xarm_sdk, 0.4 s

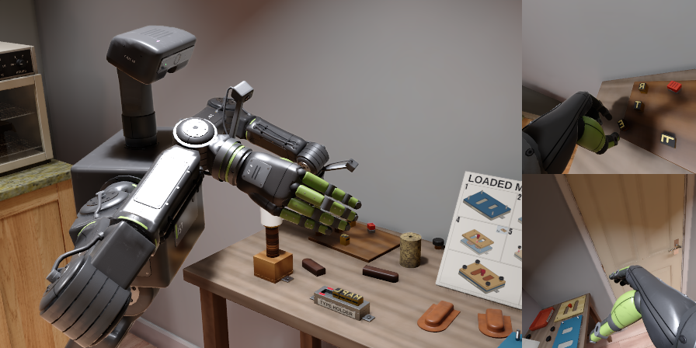R 417 -284 442, 77 35 -53, 49 -86 15, 96, tips 15 -12 123, 21 106 124, 4 106 125, -13 107 122, -28 104 102. L 303 528 79, -2 1 -100, 15 -99 -1, 14, tips 15 -26 124, 15 -68 125, 7 -43 74, -9 -40 66, -21 -39 60. Base. Camera 493 -1221 810, -18 93 -33, 98 18 -4
right.set_servo_cartesian([416.7, -284.4, 441.9, 164.3, -56.8, 42.8])
right.set_gripper_position(850)
right.move_thumb(14.9, -12.1, 123.1)
right.move_index(21.1, 105.7, 124.2)
right.move_middle(3.9, 106.3, 125.3)
right.move_ring(-12.5, 106.7, 121.6)
right.move_little(-28.2, 104.4, 102.2)
left.set_servo_cartesian([303.0, 527.6, 78.7, -179.4, 0.9, 8.8])
left.set_gripper_position(128)
left.move_thumb(15.2, -26.1, 124.1)
left.move_index(15.5, -67.7, 125.5)
left.move_middle(6.7, -43.3, 73.8)
left.move_ring(-9.5, -40.1, 65.9)
left.move_little(-20.9, -39.1, 59.6)
base.move(0.0, 0.0, 0.0)

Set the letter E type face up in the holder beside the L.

right.set_servo_cartesian([416.7, -284.5, 441.9, 164.4, -56.9, 42.7])
right.move_thumb(14.9, -12.0, 123.1)
left.set_servo_cartesian([308.5, 538.2, 55.9, -179.1, 0.6, 8.3])
left.set_gripper_position(126)
left.move_thumb(15.4, -26.2, 124.1)
left.move_index(15.4, -67.5, 125.4)
left.move_middle(6.6, -42.8, 73.2)
left.move_ring(-9.5, -40.3, 65.9)
left.move_little(-20.7, -39.1, 59.6)
